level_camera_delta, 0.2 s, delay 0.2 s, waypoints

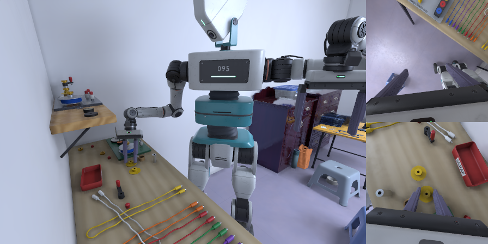R -300 493 840, 0 91 -41, -100 0 0, 41. L 412 197 490, 0 100 0, -96 0 28, 128. Base. Camera 515, -1 32 95, 100 3 0

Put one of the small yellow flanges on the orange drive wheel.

R500499500501500500473 L499500499 B500500500
